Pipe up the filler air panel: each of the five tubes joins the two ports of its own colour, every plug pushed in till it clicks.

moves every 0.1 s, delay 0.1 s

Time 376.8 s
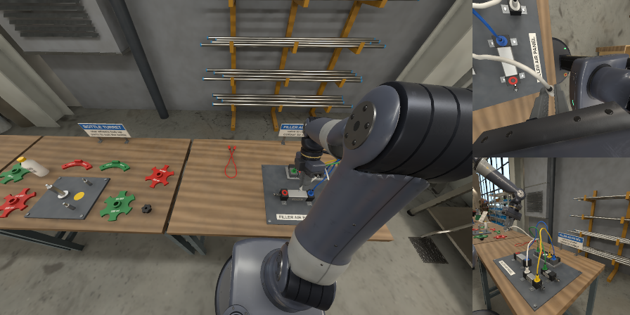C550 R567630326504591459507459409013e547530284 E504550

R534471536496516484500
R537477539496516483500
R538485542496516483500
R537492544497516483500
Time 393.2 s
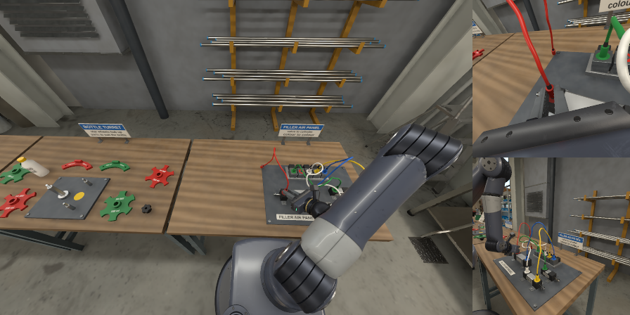C550 R559675342452547574584500555013e595564305 E504550

R499516500
R499513500
R499511500
R499506500
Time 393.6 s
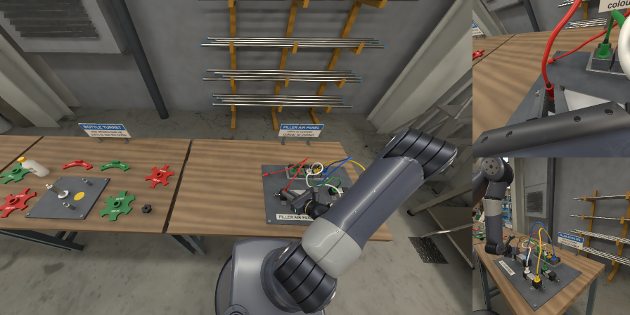C550 R559676342452546575584500554013e596566306 E504550

R499502500
R499499500
R499497500
hold
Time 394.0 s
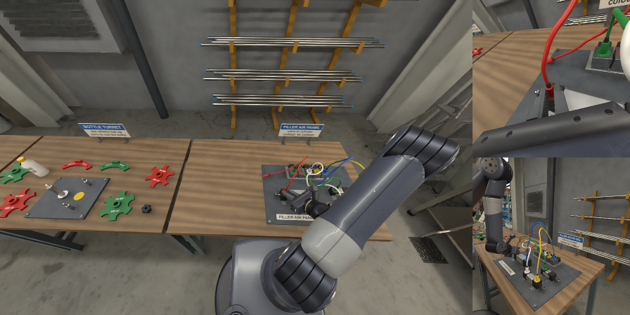C550 R559676342453549573584500554013e594563305 E504550

hold
R500499499500500500500
hold
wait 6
R500500499500500500513
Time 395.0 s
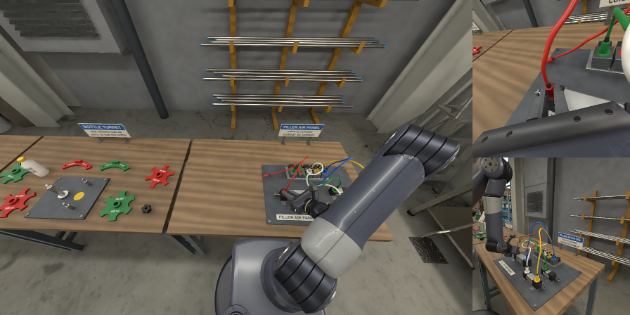C550 R559676342453550573584500554013e594563305 E504550

hold
hold
hold
R500498499
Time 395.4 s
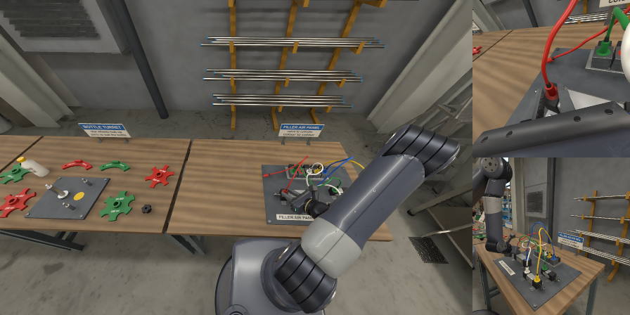C550 R559676342453550573584500554026e594563305 E504550

R502493496501500500500
R504488490502499500500
R505481481503496497500
R502476474506491493500
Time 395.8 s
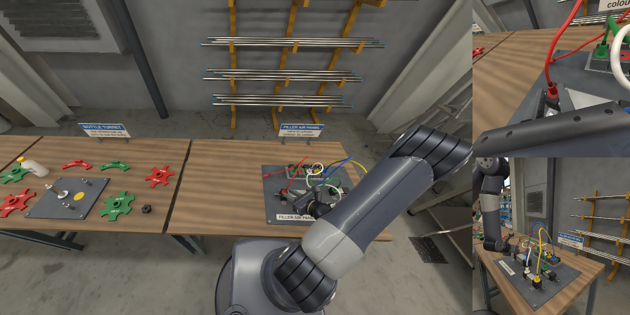C550 R560671337452549573582497557026e595559299 E504550

R489475470510483487500
R477475471514477481500
R469476478517474479500
R466478486518473479500
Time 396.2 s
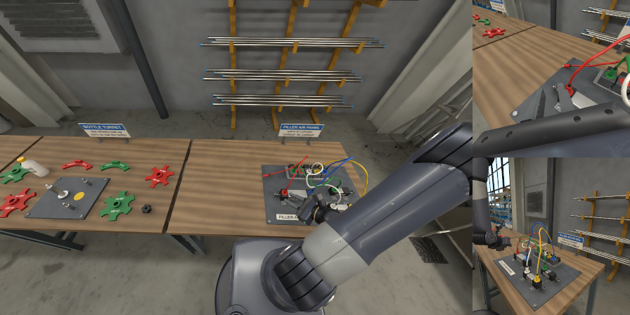C550 R552660326443549566557465575026e589548289 E504550

R465480495518472479500
R466481504517472479500
R469483511517472479500
R473485516518472480500
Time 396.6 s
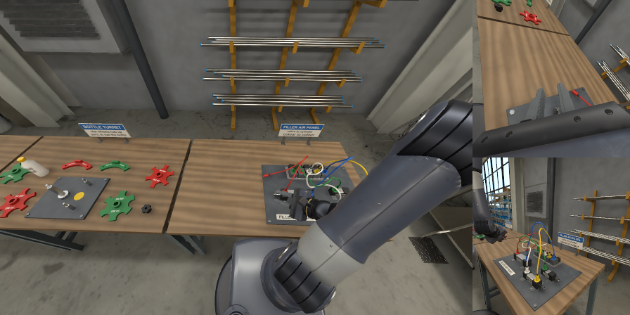C550 R538652326434553553507434575026e570537288 E504550

R476486520518472480500
R478488522518472481500
R480491524518471481500
R483493526517470482500
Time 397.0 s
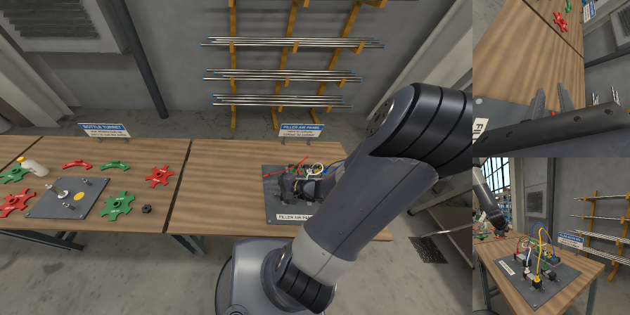C550 R528647336431561539457422546026e555532287 E504550

R486495527516470483500
R490498529516470483500
R494502530516469484500
R498505530515468484500
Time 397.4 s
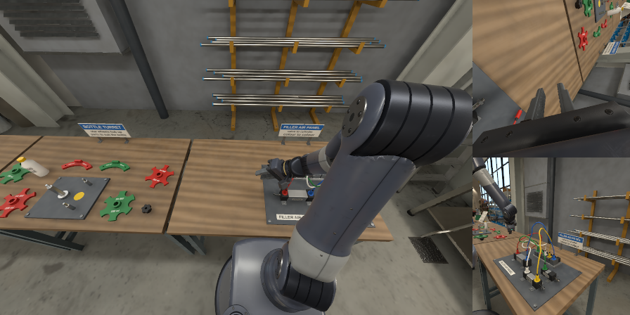C550 R523646349434572522426432499026e549533292 E504550

R504510530514468485500
R508514529514467486500
R512517528513466487500
R515519527512466487500
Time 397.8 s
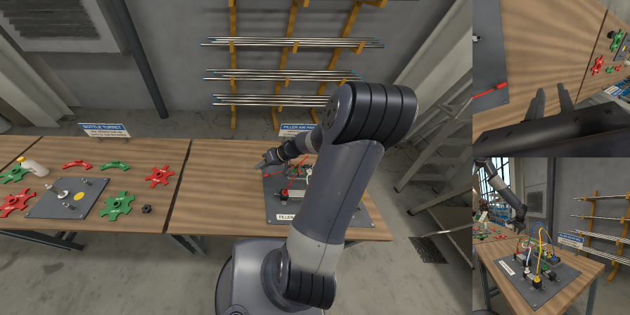C550 R526652362444582507428455448026e549540304 E504550

R517523525512466487500
R518525523511466488500
R518526520509468489500
R515525515507473491500
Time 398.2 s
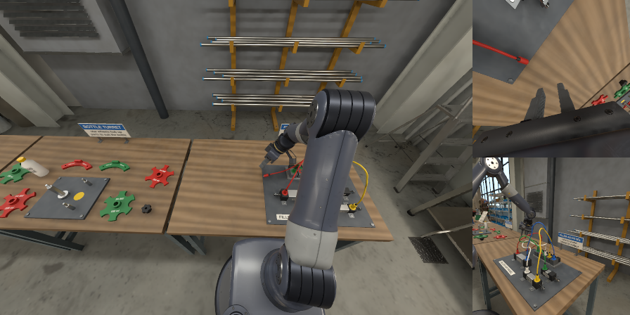C550 R534663372459591495459477412026e549550317 E504550

R510521509504484495500
R506516504502493498500
R503509501
hold
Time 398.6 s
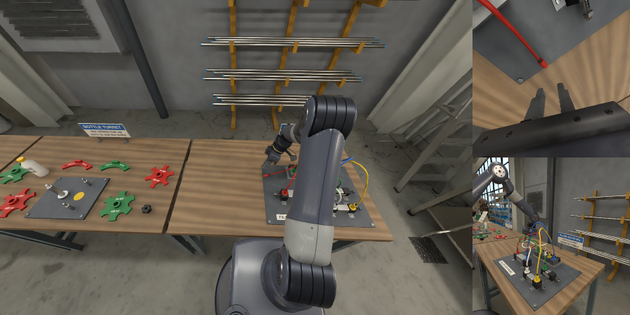C550 R536670375465593492473482406026e549555322 E504550

hold
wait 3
R499499499
hold
hold
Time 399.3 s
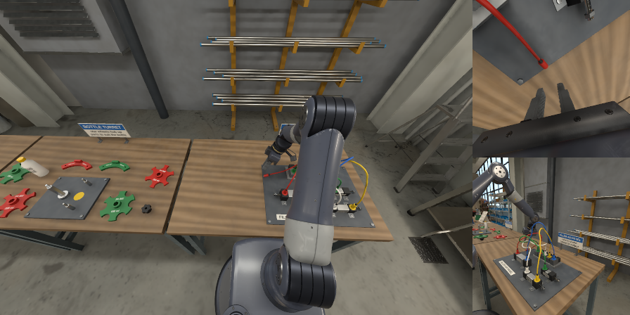C550 R536670375465593492472482406026e549555322 E504550

R501500499500500500506
R502505498
R504512497
R506518496501500500500
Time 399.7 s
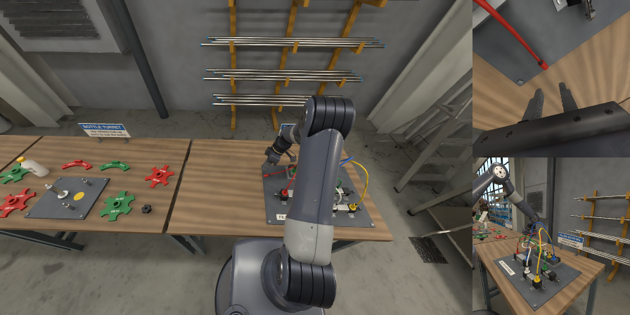C550 R537673375465593492472482406032e550556323 E504550

R507521495
R507522495
R506521495
R505517496
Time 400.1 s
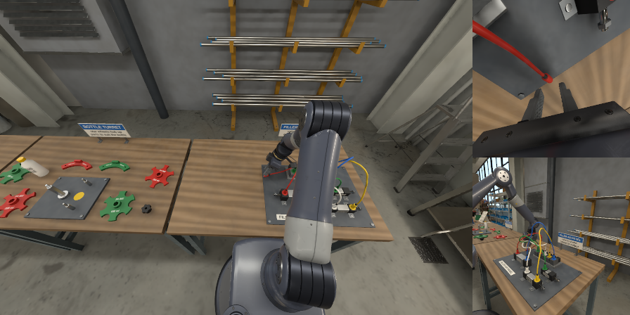C550 R540683373465593493472482406032e552561327 E504550

R504513497
R503509498
R502506498
hold
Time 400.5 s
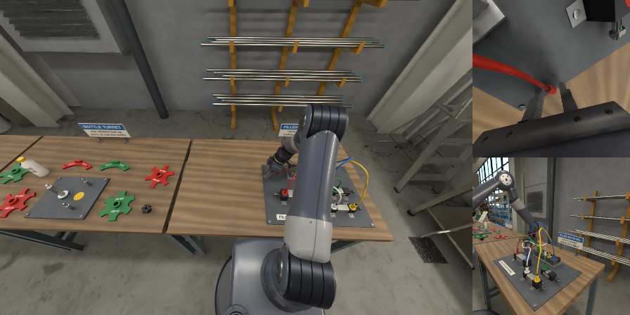C550 R541687372465593493472482406032e553564329 E504550

hold
hold
R500499499500500500468
hold
hold
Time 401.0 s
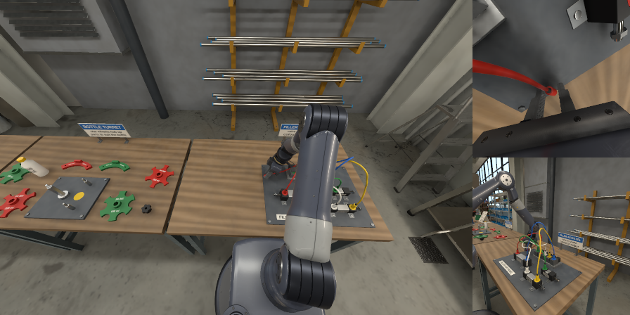C550 R541688372465593493472482406017e553564329 E504550

hold
hold
hold
R500495499
R500487499
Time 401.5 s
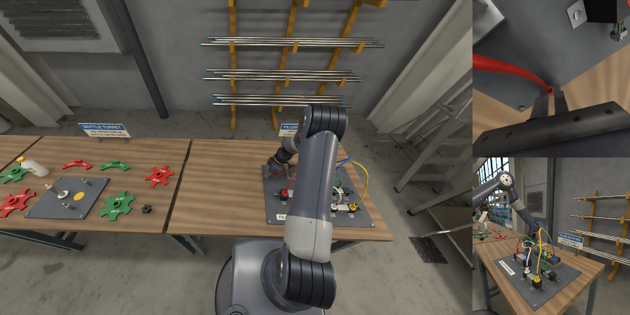C550 R541687372465593493472482406013e553563329 E504550

R500474500498502498500
R501460502493506494500
R507453507488510489500
R518452513484513484500
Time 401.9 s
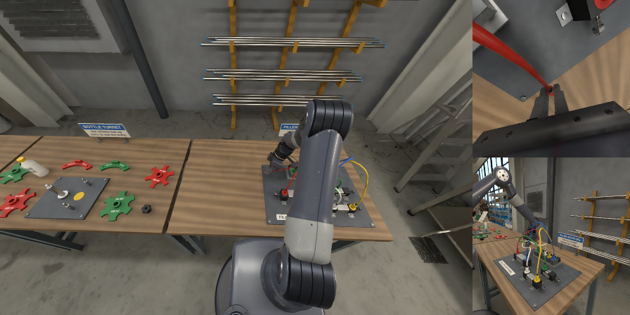C550 R542674373470595489465478409013e550556323 E504550

R531459518482516480500
R543467519481518477500
R552477516481518476500
R557485512483518475500
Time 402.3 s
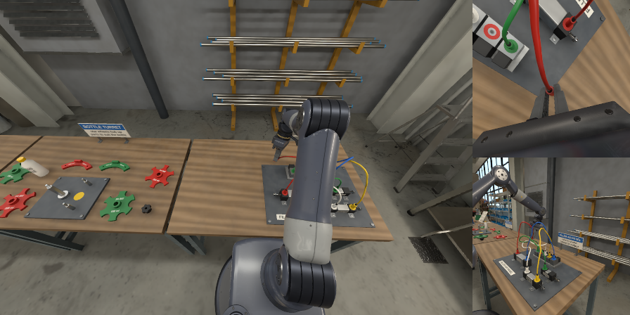C550 R556657381494594468436472428012e550563329 E504550

R561494507484519475500
R561504500485519475500
R555514495488517478500
R546522492492514481500
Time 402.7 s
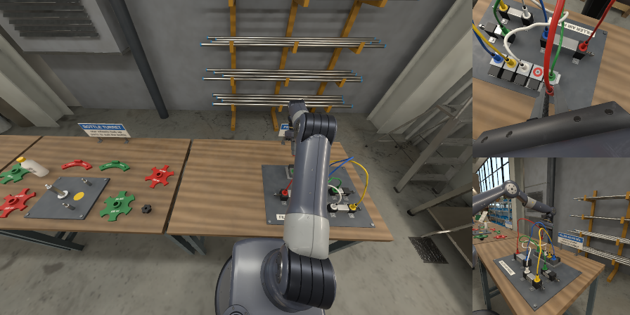C550 R582656384515583446411487456012e558582338 E504550

R532525492495510486500
R517523494497505492500
R507515497
R502506499
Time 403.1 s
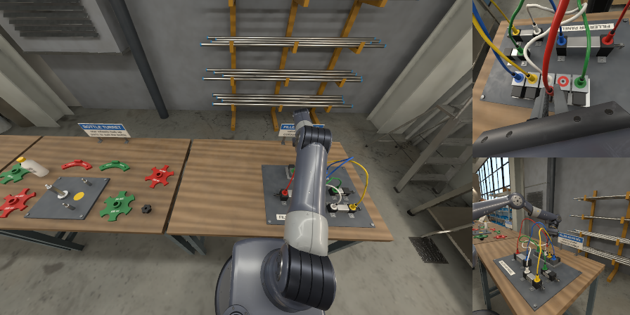C550 R593665381521575438405500468012e561592341 E504550

hold
hold
R497501494
R494502489
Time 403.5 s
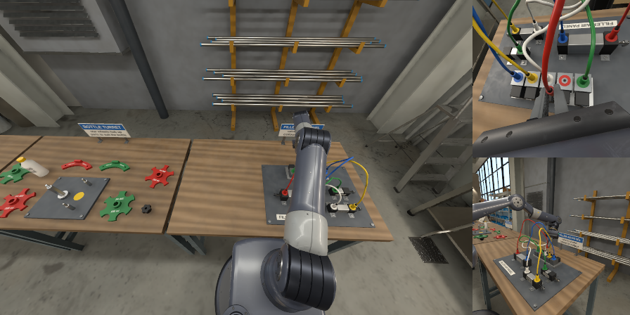C550 R594666381521576438405500468012e561591341 E504550

R491502484
R489504482499501500500
R491506484
R494508489
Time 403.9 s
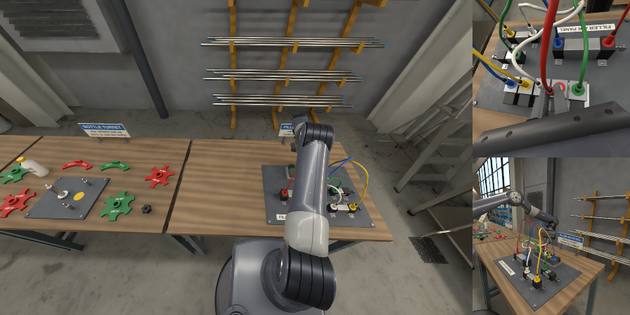C550 R590668375521575437405500469012e560584339 E504550

R497506494
R499505497
R500507498
R500509499
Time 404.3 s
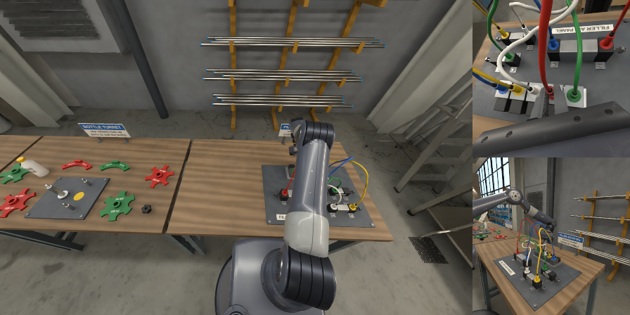C550 R589671372521575437405500469012e560585339 E504550

R500510499
R500512499
R500515499
R500518499
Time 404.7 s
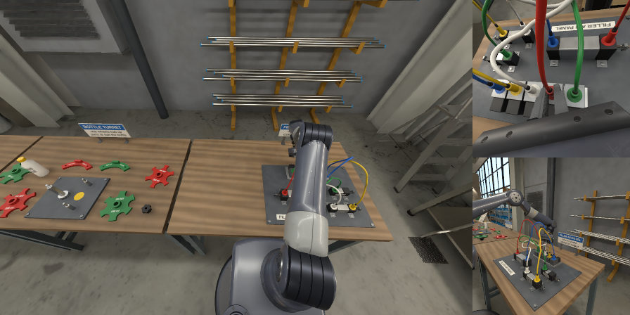C550 R589674373521574436405501469012e560588340 E504550

R500518499
R500513499
R500509499
R500504499
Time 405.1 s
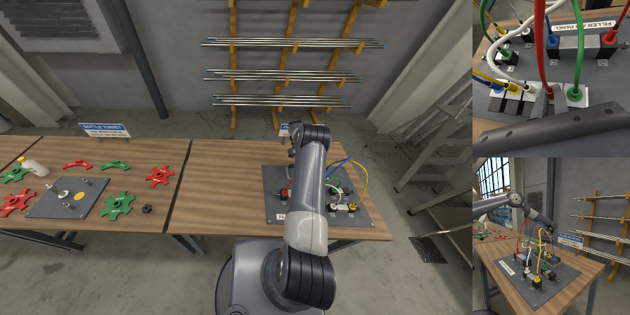C550 R589675373521574436405501469012e560588341 E504550

R500501499
R500499499
R500498499
hold
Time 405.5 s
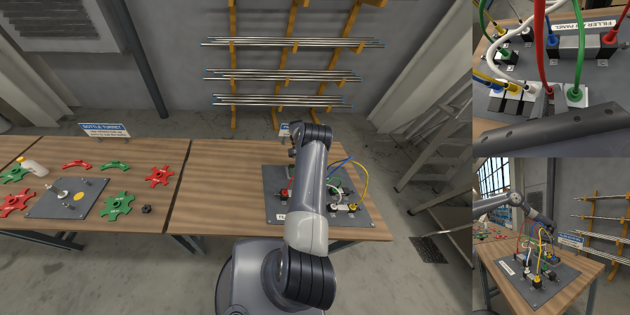C550 R589674373521575437405500469013e560586339 E504550

hold
R500498499500500500513
hold
hold
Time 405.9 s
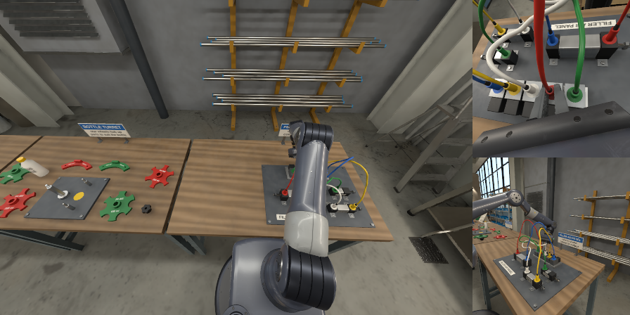C550 R589674372521575437405500469022e560586339 E504550

hold
R499496502
R498490506
R497481513501499500500
